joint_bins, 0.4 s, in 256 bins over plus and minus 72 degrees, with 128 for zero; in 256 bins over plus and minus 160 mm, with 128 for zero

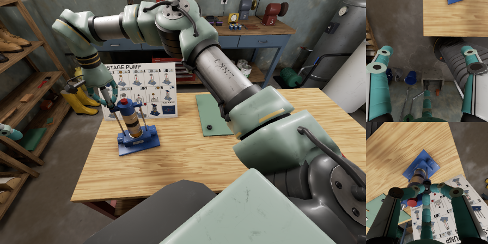R joints 108 10 -112 62 -96 99 -161, 603 -61 271, 0 0 -100, 100 -3 0, 15, tips 0 -14 145, 14 8 146, -15 7 146. L joints 120 44 -93 106 -109 125 -70, 438 217 395, 0 0 -100, 0 -100 0, 142, tips 0 82 147, 71 -41 147, -71 -41 147. Torso joints 426. Base. Head -35 48. Camera 91 -43 639, 55 -38 -74, -57 -82 0

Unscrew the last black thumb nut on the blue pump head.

128 128 129 128 127 130 168 40 128 111 134 147 139 137 108 139 138 128 128 128 128 128 128 128 255 128 128 128 128 128 128 128 128 128 128 128 128 128 128 128
